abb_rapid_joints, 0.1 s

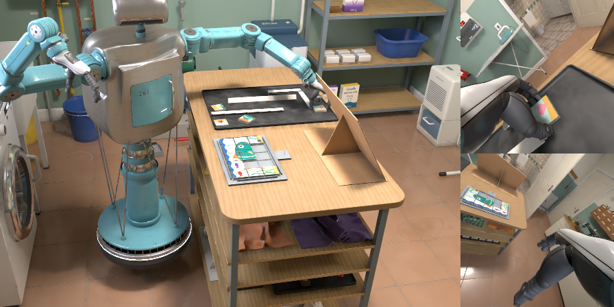R joints -2 91 65 113 110 -99 9, 360 -401 362, 0 0 -100, 92 38 0, 96, tips 15 -12 123, 21 106 124, 4 106 125. L joints 88 82 -96 73 58 -51 67, 475 690 19, 0 0 -100, -52 -86 0, 53, tips 15 -10 125, 24 -78 125, 6 -78 125. Torso joints 241. Base. Camera 1771 -1066 1050, -63 58 -52, 67 74 2
T_ROB_R: MoveAbsJ [-2.3,91.4,64.9,112.8,109.9,-99.5,9.2], vmax, fine, tool0;
T_ROB_R: g_MoveTo 96.0;
T_ROB_R: Set_thumb [15.0,-12.0,123.1];
T_ROB_R: Set_index [21.2,105.6,124.3];
T_ROB_R: Set_middle [4.1,106.3,125.3];
T_ROB_L: MoveAbsJ [87.5,82.4,-95.8,73.1,58.1,-51.0,67.1], vmax, fine, tool0;
T_ROB_L: g_MoveTo 53.3;
T_ROB_L: Set_thumb [14.7,-9.7,124.6];
T_ROB_L: Set_index [23.8,-78.0,125.3];
T_ROB_L: Set_middle [6.4,-78.0,125.0];
Set_torso [240.6];
Set_base [0.0,0.0,0.0];

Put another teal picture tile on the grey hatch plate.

T_ROB_R: MoveAbsJ [-2.3,91.7,64.9,112.7,110.0,-99.4,9.3], vmax, fine, tool0;
T_ROB_L: MoveAbsJ [87.2,81.7,-96.0,72.3,57.8,-50.6,67.4], vmax, fine, tool0;
T_ROB_L: g_MoveTo 35.9;
T_ROB_L: Set_thumb [15.7,-22.4,123.5];
T_ROB_L: Set_index [23.8,-74.8,124.3];
T_ROB_L: Set_middle [6.2,-74.3,124.0];
Set_base [0.1,0.0,0.0];
